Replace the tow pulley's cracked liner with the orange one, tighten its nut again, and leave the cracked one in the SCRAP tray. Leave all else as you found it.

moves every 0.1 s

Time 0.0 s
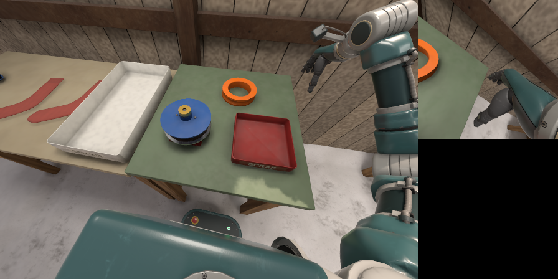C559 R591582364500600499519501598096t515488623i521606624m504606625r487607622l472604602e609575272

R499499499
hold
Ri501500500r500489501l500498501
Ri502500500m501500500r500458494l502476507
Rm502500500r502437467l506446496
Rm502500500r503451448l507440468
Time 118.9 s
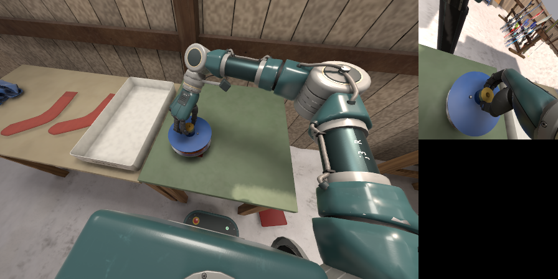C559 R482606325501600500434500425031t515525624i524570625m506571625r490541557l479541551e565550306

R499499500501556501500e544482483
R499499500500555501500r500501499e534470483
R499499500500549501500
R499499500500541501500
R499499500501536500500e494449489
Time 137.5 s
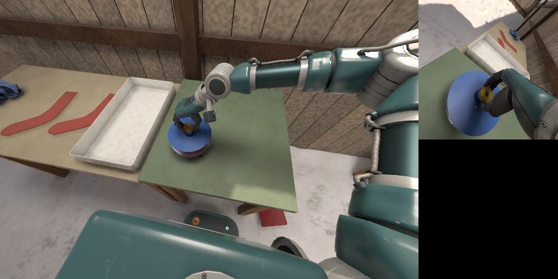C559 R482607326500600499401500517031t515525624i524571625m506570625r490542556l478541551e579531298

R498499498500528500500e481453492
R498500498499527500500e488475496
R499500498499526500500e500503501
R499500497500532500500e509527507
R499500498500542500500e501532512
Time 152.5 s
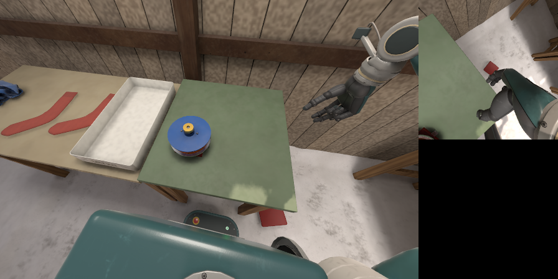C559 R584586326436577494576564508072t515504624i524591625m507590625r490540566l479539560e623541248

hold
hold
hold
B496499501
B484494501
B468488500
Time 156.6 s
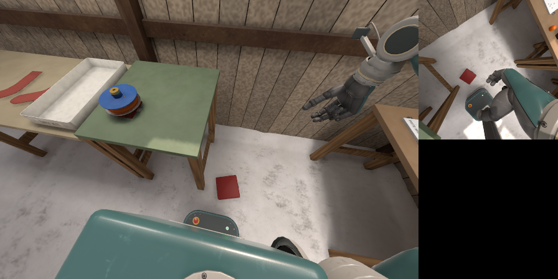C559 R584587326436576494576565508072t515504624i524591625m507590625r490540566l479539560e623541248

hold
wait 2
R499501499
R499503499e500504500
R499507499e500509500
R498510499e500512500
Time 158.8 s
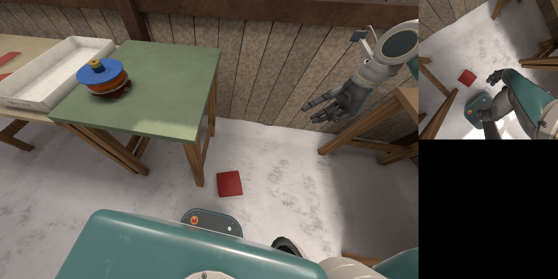C559 R584588326436576494576565508072t515504624i524591625m507590625r490540566l479539560e623542248

R499523499e500524500
R499524499e500525500
R499524499e500525500
R499523500e500524500
R499522500e500524500
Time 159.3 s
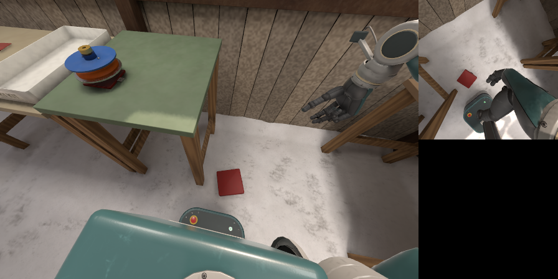C559 R584588326436576493576565508072t515504624i524591625m507590625r490540566l479539560e623543248

R498523499e500525500
R499524499e500525499
R499525499e500525499
R499522500e500524500
R499522499e500524500
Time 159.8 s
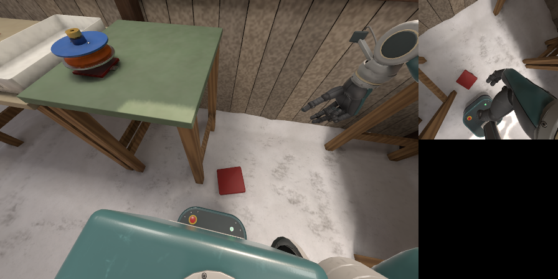C559 R584588326436576494576565508072t515504624i524591625m507590625r490540566l479539560e623542248

R499522499e500524500
R499524499e500525500
R499525500e500525500
R499524500e500525500
R499524499e500525500
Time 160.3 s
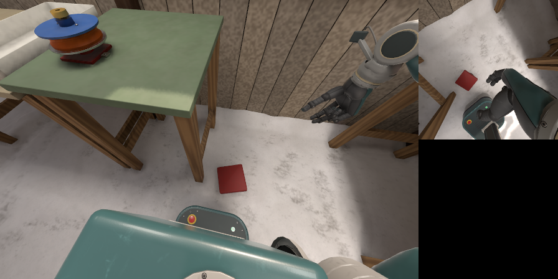C559 R584588326436576494576565508072t515504624i524591625m507590625r490540566l479539560e623542248

R499522499e500524499
R499522499e500524500
R499523500e500524500
R499524499e500525500
R499523499e500525500
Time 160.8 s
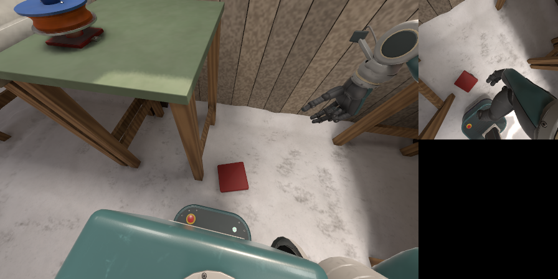C559 R584588326436576494576565508072t515504624i524591625m507590625r490540566l479539560e623543248

R499523499e500525500
R499523500e500524500
R499521500e500524500
R499518499e500523500
R499515499e500520500
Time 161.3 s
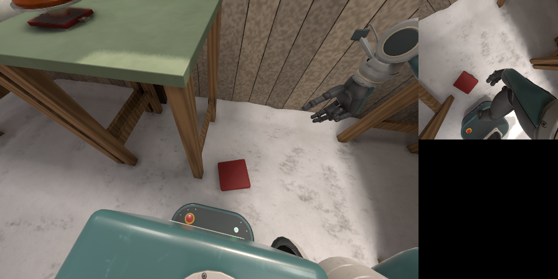C559 R584587326436576494576565508072t515504624i524591625m507590625r490540566l479539560e623542248

R499512499e500515500
R499508500e500510500
R499505500
hold
hold
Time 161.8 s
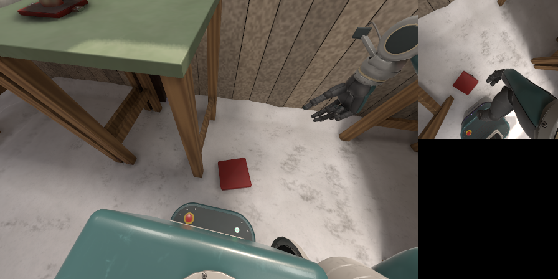C559 R584586326436576494576565508072t515504624i524591625m507590625r490540566l479539560e623541248

hold
hold
R499502499
R499506499e500507499
R500512499e500514499
R500518500e500520500
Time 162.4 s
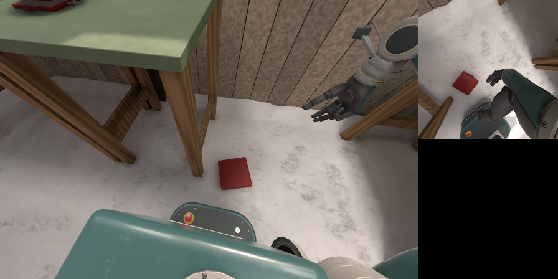C559 R584586326436576494576565508072t515504624i524591625m507590625r490540566l479539560e623540248

R499522500e500523500
R499527499e501527499
R499527499e501525499
R499522499e500520499
R499521500e500521500
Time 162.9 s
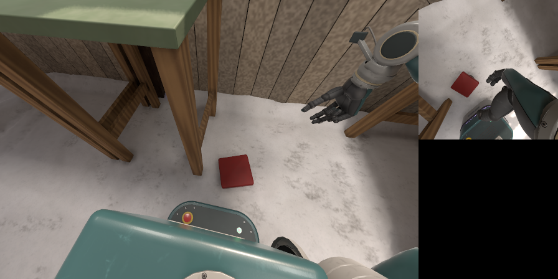C559 R584588326436576494576565508072t515504624i524591625m507590625r490540566l479539560e623541248

R499520500e500523500
R500521500e500523500
R500521500e500522499
R499522499e500523499
R499524499e500525500
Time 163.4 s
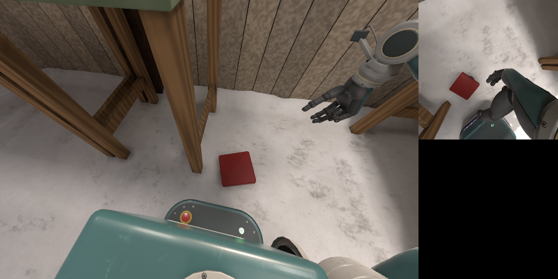C559 R584588326436576494576565508072t515504624i524591625m507590625r490540566l479539560e623542248

R499525499e500525500
R500525500e500525500
R499522500e500524500
R499522500e500524500
R499522499e500524500
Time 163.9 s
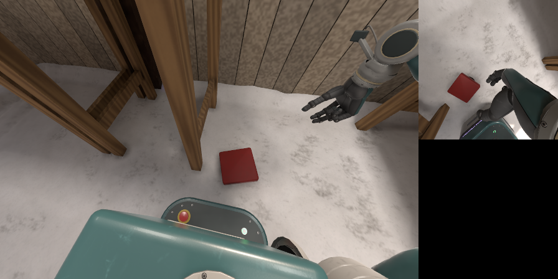C559 R584588326436576494576565508072t515504624i524591625m507590625r490540566l479539560e623540248

R500522499e500524500
R500518499e500523500
R499512500e500518500
R499506500
hold
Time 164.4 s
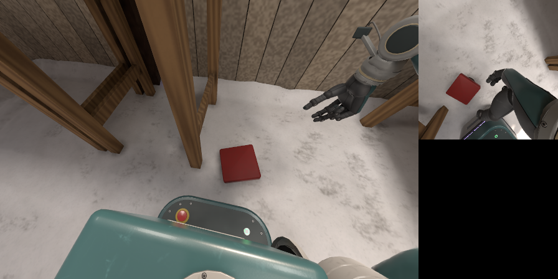C559 R584586326436576494576565508072t515504624i524591625m507590625r490540566l479539560e623541248

hold
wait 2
Rt500502500i500498500
R499502500t500506500i500494500m500495500
R499506501500500501500i500494500
R499516504500500502500m500495500
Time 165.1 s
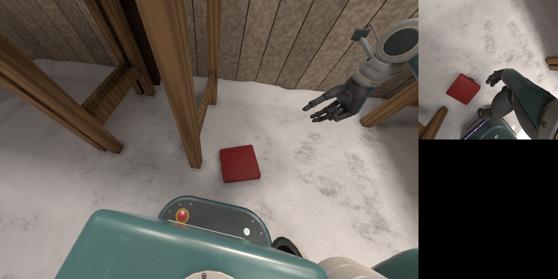C559 R584588326435576493576565508063t515508624i524586625m507587625r490540566l479539560e623542248

R499528507500500503500t500507500i500497500r500500499l500500499
R497543511500500505500t500500501i500499500r500501500l500500499
R497554514499501506500t500499500l500499500
R497560515499501507500t500497500i500501500r500500501l500500501
R497561516500501507500e495521516
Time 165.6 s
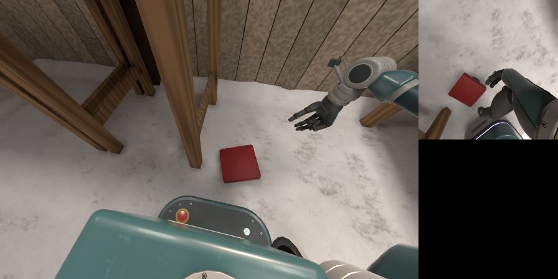C559 R583610332428569493569572506059t515510624i524584625m507584625r490540566l479539560e622550253

R497561516500500507500e493520518
R497561515500500507500e491523520
R497561515500501507500e489527520
R496561514500501507500
R494562512500501507500
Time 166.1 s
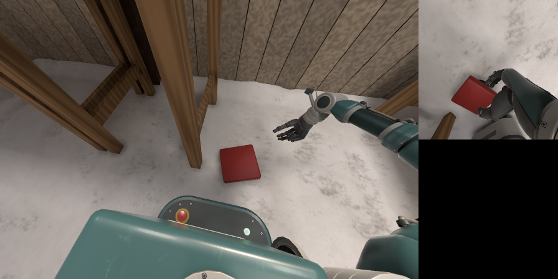C559 R581641340420559492559581505060t515509624i524584625m507584625r490540566l478539560e617562264

R492561509500501507500
R491557506500501506500
R490550504500501505500
R491540501500501504500e482526512
R492530500500501503500
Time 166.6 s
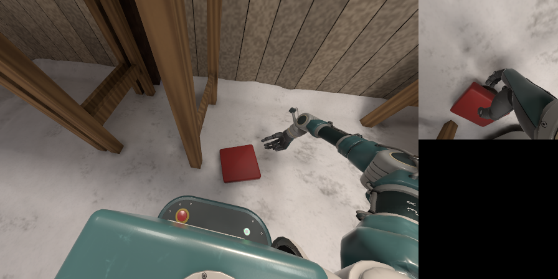C559 R576668343413549493549587504060t515509624i524584625m507584625r490540566l478539560e607580272

R495520500500500502500
R496514499
R498507499
R499503500
hold
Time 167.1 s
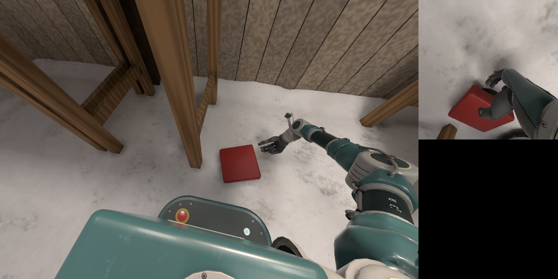C559 R574675343412547492547588504060t515509624i524584625m507584625r490540566l478539560e603585274

R499500500
hold
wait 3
R501499500
hold
R501499500
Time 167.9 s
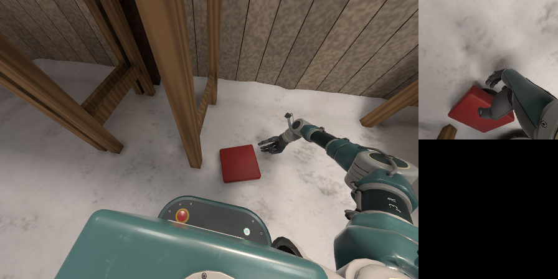C559 R574675343412547492547588504060t515509624i524584625m507584625r490540566l478539560e603585274

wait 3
R498501500t500496500i500504500m500504500
R496504501
R494508502
R492511503
R491512503
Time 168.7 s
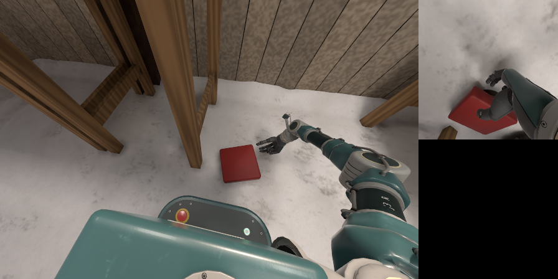C559 R572679344412547492547588504068t515506624i524588625m507588625r490540566l478539560e601587276

R489511503
R489510503
R486508502
R486505500
R484501499
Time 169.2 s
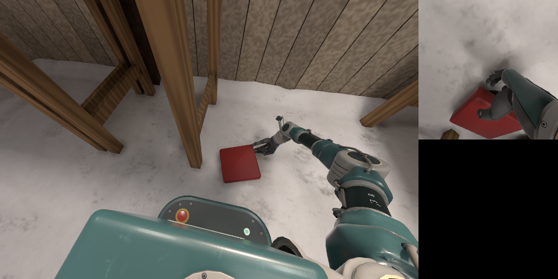C559 R566683345412547492547588504068t515506624i524588625m507588625r490540566l478539560e597590278

R484500499
R484499499
R487499499e499498502
R491499499e499498502
R495499500e499499502
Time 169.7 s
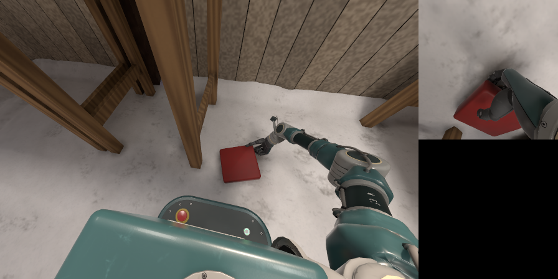C559 R559684344412548493547588504068t515506624i524588625m507588625r490540566l478539560e597590278

R497499500500500501500
R499499500
R500500499500500500500
hold
R500499500
R500499500t500504500i500496500m500497500
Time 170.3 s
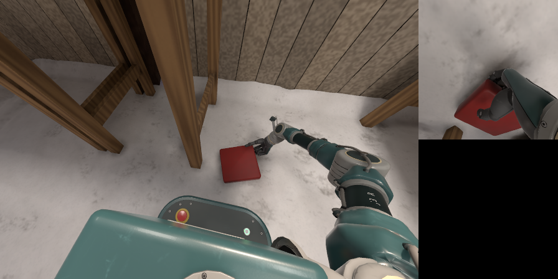C559 R558683344412547492547588504068t515506624i524588625m507588625r490540566l478539560e597590278

R501500500t500509500i500491500m500492500
R503501500t500502500i500499500m500499500
R503500500t501510499i500496500m499497499r500500498l501500498
R502497500t502526496i499487499m499488498r500500497l501500497
R501494500500500501500t503540489i498479497m499480495r500500497
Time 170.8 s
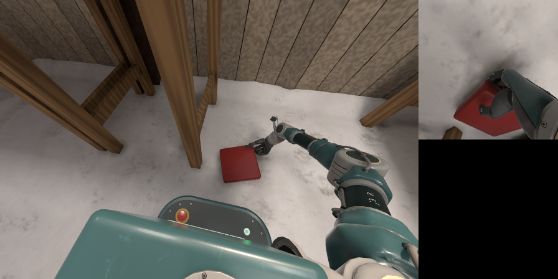C559 R559684344412547492547588504052t515516624i524582625m506583625r490540565l479539559e597590278

R500490500500500502500t503534489i498480497m500482496r500500497l501500497
R499487500500500503500t499488502i501500501m501505502r500500502l500500502
R498484500500500504500t499484502m501510504r500500502l500500502
R497481500500500505500t499483502i501502501m500511504r500500502
R496479500500500505500t500493501m500503501r500500501l500500501
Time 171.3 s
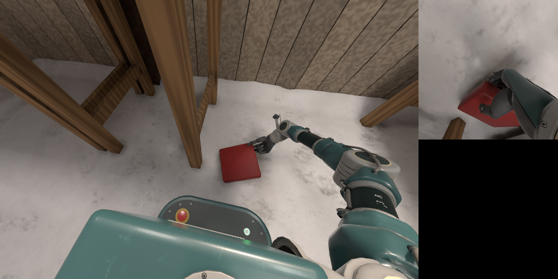C559 R559678344410542492542591503044t515518624i524577626m507576625r490540565l479539559e600588277

R494478499500500506500t500501500m500499500
R493478499500500508500t500504500m500498499
R493478499499500509500
R491478499499500510500e503497498
R490479499500500510500i500498500
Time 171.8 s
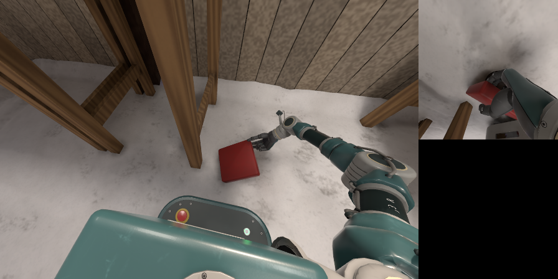C559 R555665344404528492528596502045t515517625i524578626m506576625r490540566l479539559e603586274

R489480499500499510500i500498499
R489483499499499511500
R489485499499500510500
R491489499499500508500i500499500
R493492499500500506500
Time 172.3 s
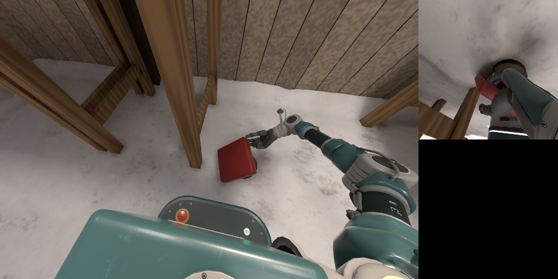C559 R550657343401511492511599501044t515517625i524576625m506576625r490540566l479539559e603587273

R496496499500500504500
R499498499
hold
hold
R498501500500500501500t500503500m500497500
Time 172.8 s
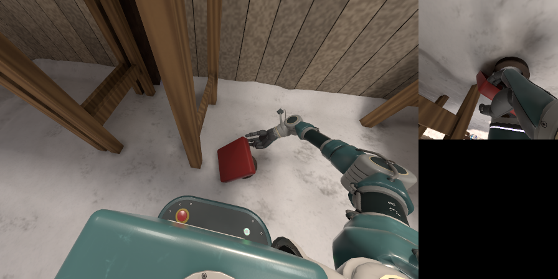C559 R549656343401507492507600501044t515517625i524576625m506576625r490540566l479539559e603587273

R496503500500500504500t500506500i499500500m500495500
R493500499500500508500m500495500
R491496499499500510500t500505500m500495500
R488493498499500512500t500501499m499500500
R487492498499500514500t501510498i500495500m500497499r500500499l500500499
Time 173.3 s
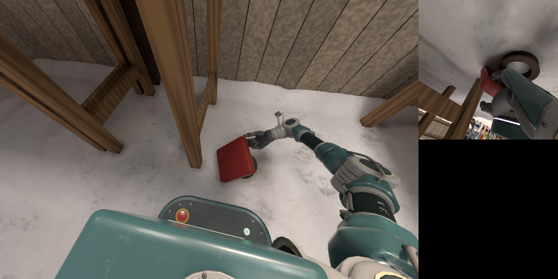C559 R544654343401491492491600499035t515524624i523576625m506571625r490540566l479539559e600592273

R486494497499500514500t501511497i500494499m500495498r500501498l500500498
R485494497499500514500t500507499i500496500m500496499r500500497l500500498
R486495495499500513500i500498500m500498500r500501498
R488496494499500511500t500501500i500498500m500498500l501501499e489517495
R491498491500500508500t500503500i500497500m500496500r500501499e494516491
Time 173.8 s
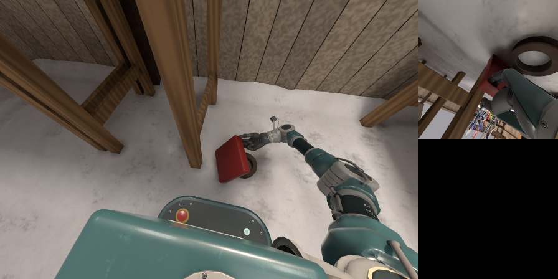C559 R538651341405470492470595497021t516533623i523570625m506567624r490541563l479539557e595599273

R495499488500500505500t500505499i500496499m500495499l500501499e500511488
R499499486t500506499i500496500m500495499r500500498l500500498e507505487
R500499484t499491502i501499501m500503501r500500502l500500502
R501500483m500505502l500500502
R501500482l500500502
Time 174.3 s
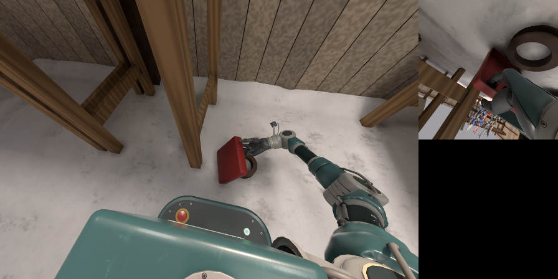C559 R538650333406466492466594497024t515528624i524567626m506567625r490541564l478540558e598602265

R501500481m500501500r500500502l500500501
R501500482
R501500483r500499501l500499501
R501499486r500499501
R501499489
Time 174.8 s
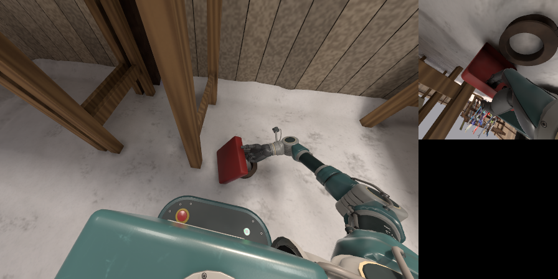C559 R538650325406466492466594497026t515527624i524567626m506567625r490540566l478539559e603601258

R501499492
R500500495
hold
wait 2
R499501499500500501500t500505500i500494500m500495500
R499502498500501503500
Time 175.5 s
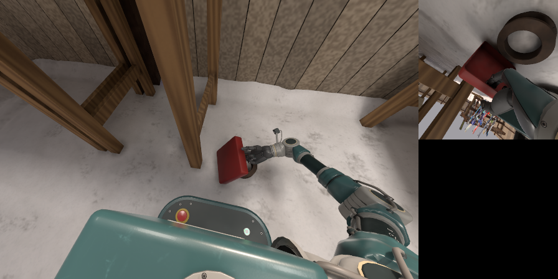C559 R538650323406466492466594497026t515527624i524567626m506567625r490540566l478539559e604601256

R499503497500501504500t500505500i500494500m500495500
R500502498500501504500t500505500i500494500m500495500
R500502498500501504500t500504500i500494500m500495500
R499502498500501503500t500505500i500493500m500495500
Rt500505500i499499499m500495500
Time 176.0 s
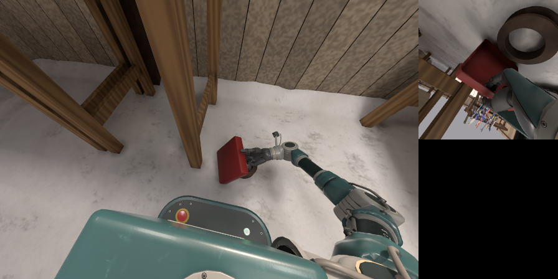C559 R538652322409459494459591498007t515535624i525557626m506558625r490540566l478539559e603604255

Rt500505500m500495500
Rt500505500m500497500
Rt500502500i500499500m500499499
Rt501511495i499493498m499494496r500500499l501500499
Rt503522490i498488496m499488494r500500497l501500497
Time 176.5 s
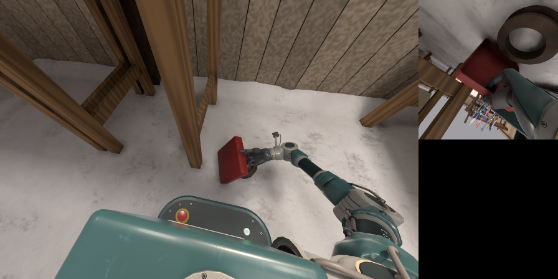C559 R538652322409459494459591498000t515541624i523555625m506555625r490540566l478539559e603604255

Rt504528485i497486494m499485492
R500499500t504527486r500500497l501500497
R500497500r500500497
R500495500500500499500i498487494l500501498
R500491500500500498500r500500497l500500498
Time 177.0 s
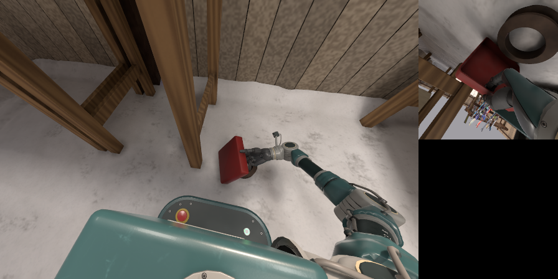C559 R538651322409459494459591498000t516542623i523554625m509554625r491540561l479539555e603604254

R500486500500500496500
R500480500500500495500i497488495r500501497l500501498
R500473500500500493500
R500466500501500490500
R502456500501500487500m496486492r499501499l500501499
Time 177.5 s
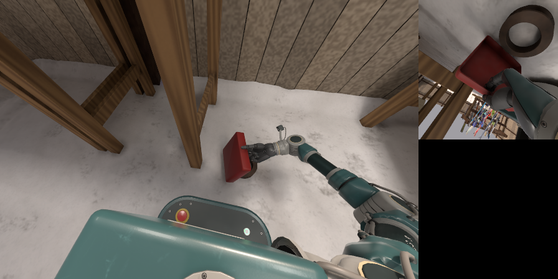C559 R538640322405470494470595498000t516542623i524554625m509554625r491541558l479541552e611595251

R505449500501500485500
R511445501501499482500
R518446502501498481500r500501499
R524447503502498480500
R528449503502498480500
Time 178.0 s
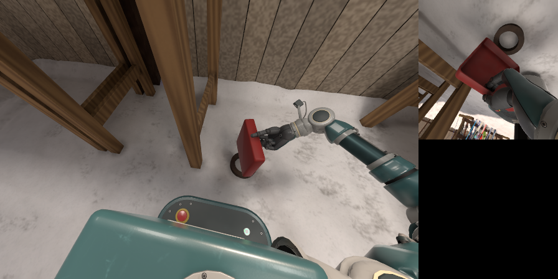C559 R544618323400498492498600499000t516542623i524554625m508554625r490542557l478541551e620576248

R530450504502497479500
R531452504502497479500e505470504
R531453503502497479500e503472506
R531453502502497480500e501474508
R528455503502497481500
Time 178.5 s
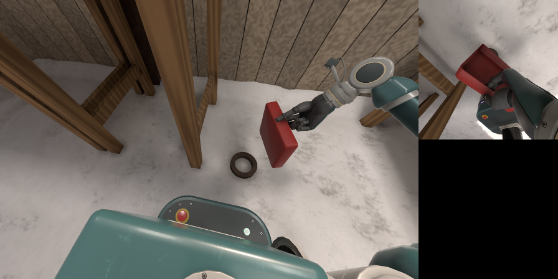C559 R560595324407535489535594505000t516542623i524555625m508554625r490542556l478541551e623560250

R525459503502497482500
R520467502502498485500
R515475502501498489500
R510483501501498493500
R506488501501499495500t502525488i497486494m497484492r500501499
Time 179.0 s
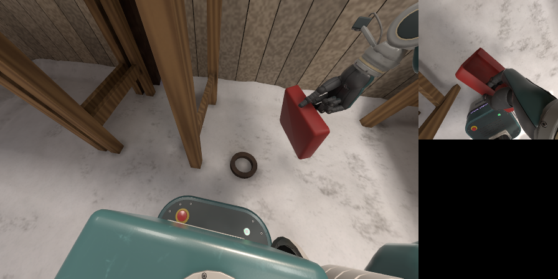C559 R573578326421559487559581510000t516543623i524555625m508555625r490542556l478541551e622553254

R504493500
R502496500500500498500
Rm503486492
hold
Ri496485493
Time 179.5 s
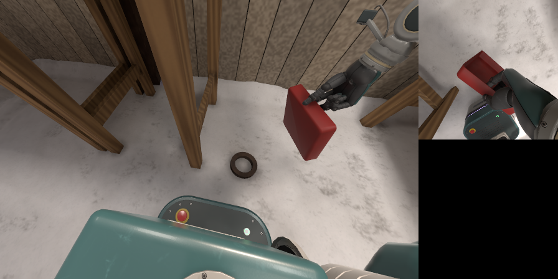C559 R574576326422562487561579510000t515542623i524555625m501553625r490543556l478541551e622552254

hold
hold
Rt502524488i498483492
hold
R499499499
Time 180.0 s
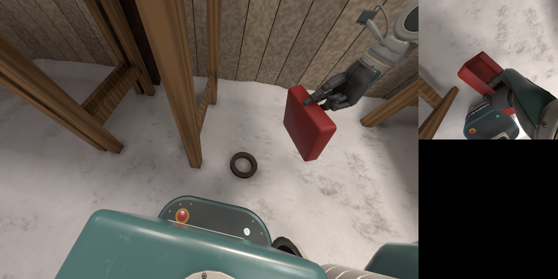C559 R574576326422562487561579510000t515543623i523556625m501553625r490543556l478541551e622552254

Rt501524488m504486491
hold
R499499500
hold
hold
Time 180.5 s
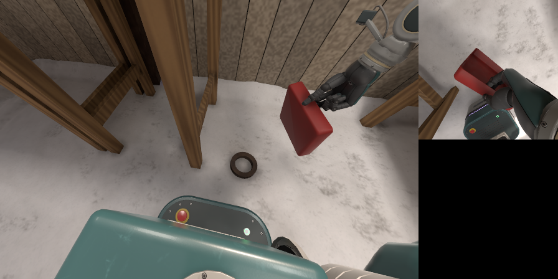C559 R574576326422562487561579510000t516543623i524555625m508555626r490543556l478541551e622552254

R500496500e500496500
R500492500e500493500
R499489499e500489499
R499486499t500523489i496485493e500486499
R499482499e500483500
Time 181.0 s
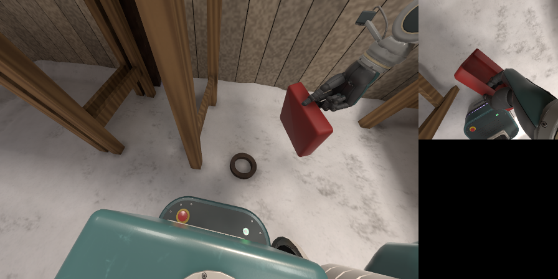C559 R574577326422562487561579510000t516543623i524555625m509555626r490543556l478541551e622551254

R500479500e500480500
R500477500e500477500
R499473500e500475500
R499471499e500475501
R499470499e500475501
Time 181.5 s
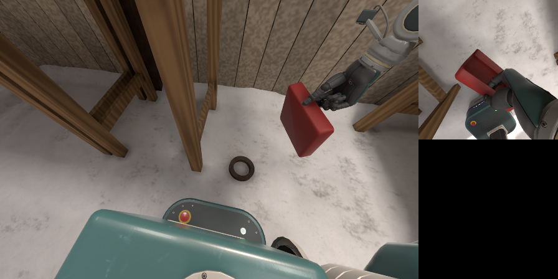C559 R574576326422562487561579510000t514543623i521555625m508555626r490543556l478541551e622552254

R500472500e500475501
R500473500e500475501
R499476499e500476500
R499475499i499484492m496483490e500476500
R499475499e500477500
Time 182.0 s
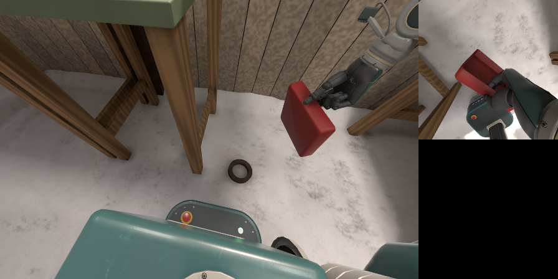C559 R574575326422562487561579510000t514543623i522555625m509555626r490543556l478541551e622551255

R500476500e500478500
R499477500i496487494e500478500
R499478500e500478500
R499476499e500478500
R500477499e500479500
